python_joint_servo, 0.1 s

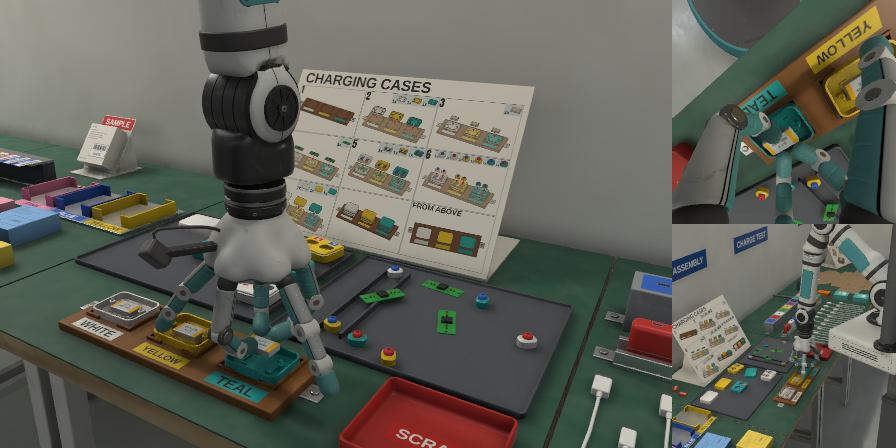R joints -12 42 132 -1 6 -8, 402 74 37, 0 0 -100, 93 37 0, 20, tips 0 -18 133, 106 -34 135, 11 14 133, -11 14 133, -106 -35 135. Torso joints 781. Base. Camera 136 -395 370, 57 74 -35, 79 -61 2
arm.servo_j([-0.212, 0.727, 2.302, -0.022, 0.111, -0.143])
arm.gripper.move(0.020)
arm.move_thumb(0.000, -0.018, 0.133)
arm.move_index(0.106, -0.034, 0.135)
arm.move_middle(0.011, 0.014, 0.133)
arm.move_ring(-0.011, 0.014, 0.133)
arm.move_little(-0.106, -0.035, 0.135)
torso.move(0.781)
base.move(0.000, 0.000, 0.000)

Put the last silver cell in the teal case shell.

arm.servo_j([-0.211, 0.754, 2.287, -0.024, 0.099, -0.141])
arm.gripper.move(0.017)
arm.move_thumb(0.000, -0.016, 0.131)
arm.move_index(0.105, -0.034, 0.136)
arm.move_middle(0.011, 0.012, 0.132)
arm.move_ring(-0.011, 0.012, 0.132)
